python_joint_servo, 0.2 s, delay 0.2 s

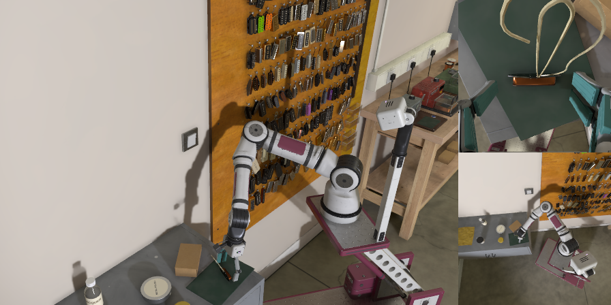R joints -145 -71 -119 113 86 -51 62, 664 89 34, 18 5 -98, 27 -96 0, 102. Torso joints 538. Camera 989 1332 1381, -21 -82 -53, -97 25 1
arm.servo_j([-2.536, -1.244, -2.084, 1.976, 1.508, -0.890, 1.089])
arm.gripper.move(0.102)
torso.move(0.538)

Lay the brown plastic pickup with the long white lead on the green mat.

arm.servo_j([-2.416, -1.107, -1.984, 2.182, 1.419, -0.858, 1.239])
